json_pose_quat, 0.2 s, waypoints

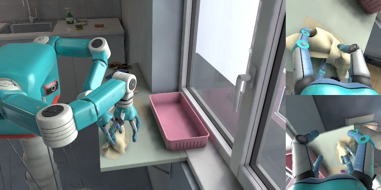R 462 -269 170, 0 0 -100, -57 82 0, 93, tips 0 -53 123, 53 0 123, 0 53 123, -53 0 123. L 415 -92 40, 55 -11 -83, 81 -16 56, 26, tips 0 22 123, 75 0 122, 0 -17 126, -75 0 122. Base. Camera 465 -1093 768, 7 88 -47, 100 -8 -1
{"right": {"position": [0.462, -0.269, 0.170], "rotation": [0.002, 0.297, -0.955, 0.001], "gripper": 0.093, "thumb": [0.000, -0.053, 0.123], "index": [0.053, 0.000, 0.123], "middle": [0.000, 0.053, 0.123], "ring": [-0.053, 0.000, 0.123]}, "left": {"position": [0.415, -0.092, 0.040], "rotation": [0.228, 0.738, 0.607, 0.186], "gripper": 0.026, "thumb": [0.000, 0.022, 0.123], "index": [0.075, 0.000, 0.122], "middle": [0.000, -0.017, 0.126], "ring": [-0.075, 0.000, 0.122]}, "base": [0.000, 0.000, 0.000]}

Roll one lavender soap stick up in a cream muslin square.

{"right": {"index": [0.054, 0.000, 0.123]}, "left": {"position": [0.417, -0.092, 0.041], "rotation": [0.187, 0.749, 0.616, 0.154], "gripper": 0.011, "thumb": [0.000, 0.002, 0.113], "index": [0.075, 0.000, 0.121], "middle": [0.000, 0.014, 0.105], "ring": [-0.076, 0.000, 0.122]}}
